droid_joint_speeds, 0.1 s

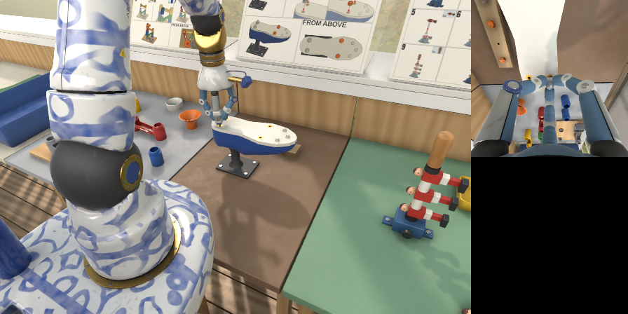R joints -12 23 -1 113 1 44 -139, 466 81 177, 0 0 -100, -86 52 0, 12, tips 0 -13 146, 12 7 146, -12 7 146. Torso joints 581. Base. Camera -114 -328 589, 67 42 -61, 49 -87 -7

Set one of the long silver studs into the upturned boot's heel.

[0.00, 0.08, 0.01, 0.01, 0.00, -0.09, 0.01, 1.00, 0.000, 0.000, 0.000, 0.000, 0.000, 0.000, 0.000, 0.000, 0.000, 0.000, 0.000, 0.000, 0.00]
